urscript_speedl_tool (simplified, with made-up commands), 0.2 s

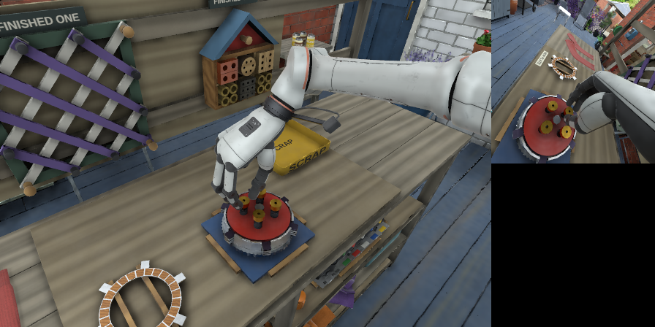R 12 477 479, 0 100 0, -89 0 -46, 19, tips 22 48 176, 34 90 178, 8 86 178, -15 61 79, -31 59 72. Base. Camera 614, 2 63 78, 100 -3 0

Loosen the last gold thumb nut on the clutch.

speedl(in_tool([0.000, 0.002, -0.059, 0.00, 0.00, 0.00]), a=5)
rq_move(201)
set_thumb([0.000, -0.025, -0.003])
set_index([-0.001, 0.010, -0.002])
set_middle([0.001, 0.022, -0.004])
set_ring([0.004, -0.018, 0.019])
set_little([-0.002, -0.010, 0.013])
set_base([0.000, 0.000, 0.00])
